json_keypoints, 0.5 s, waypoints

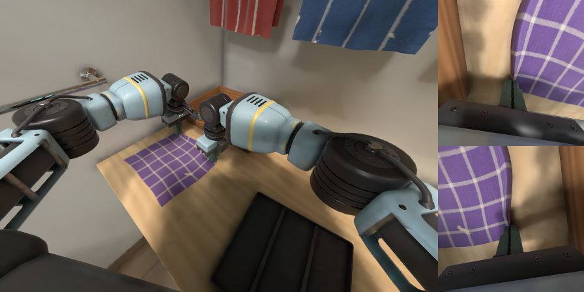R 570 114 14, 1 7 -100, 86 -51 -2, 2. L 685 298 15, 5 16 -99, -88 48 3, 2. Base. Head 12 45. Camera 214 17 445, 69 15 -71, 21 -98 0
{"right": {"points": [568.6, 105.4, 133.7, 560.7, 119.4, 14.3, 580.0, 108.0, 13.7]}, "left": {"points": [678.6, 278.4, 132.9, 675.1, 303.3, 15.0, 694.8, 292.5, 14.3]}, "base": [0.0, 0.0, 0.000], "head": [0.211, 0.784]}

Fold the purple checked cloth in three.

{"right": {"points": [565.9, 104.1, 140.0, 560.0, 116.6, 20.4, 577.3, 106.5, 20.2]}, "left": {"points": [674.6, 277.7, 138.9, 673.4, 302.3, 21.0, 690.9, 292.5, 20.5]}, "base": [0.0, 0.1, 0.000], "head": [0.209, 0.786]}
